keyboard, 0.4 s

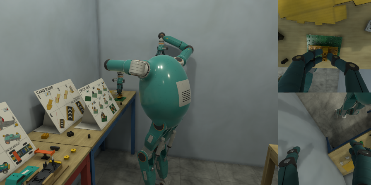R 222 187 2027, -1 100 -1, -65 -1 -76, 126, tips 0 -75 146, 12 74 147, -12 74 147. L -179 498 1881, -3 100 -3, 23 4 97, 10, tips 0 14 145, 12 -13 146, -12 -13 146. Base. Camera 568, 0 26 97, 100 -2 0

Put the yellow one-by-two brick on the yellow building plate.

L> f2 x10
